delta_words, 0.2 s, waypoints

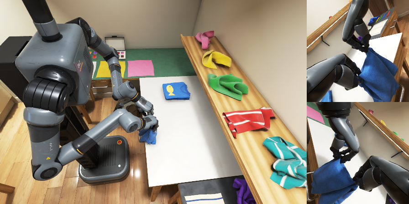R 21 753 434, 16 99 2, 76 -14 64, 0, tips 13 44 122, 24 48 124, 6 54 126, -13 47 121. L -2 777 531, 15 99 2, -90 12 42, 0, tips 18 -40 123, 24 -58 126, 6 -57 126, -13 -48 121. Base. Camera 1721, 4 77 64, 100 -5 0

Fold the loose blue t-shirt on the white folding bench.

R right 3 down 28 near 8 tipleft 2t510531481i498478489m500485492r499501500 L right 4 down 22 near 5 tipnear 1 tipleft 2 close 1t505465480i498524489m500514492r500499500 B500500500
